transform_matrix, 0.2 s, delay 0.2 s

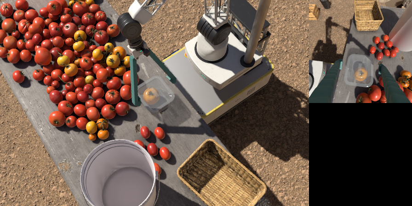R 580 178 142, 0 37 -93, 100 0 0, 190. Camera 974 955 1895, -18 -38 -91, -82 56 -7
matrix: 0.004 1.000 0.001 0.580 0.927 -0.004 0.375 0.178 0.375 0.000 -0.927 0.142; gripper: 0.190

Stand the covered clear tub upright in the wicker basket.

matrix: 0.004 1.000 0.001 0.579 0.927 -0.004 0.375 0.178 0.375 0.000 -0.927 0.094
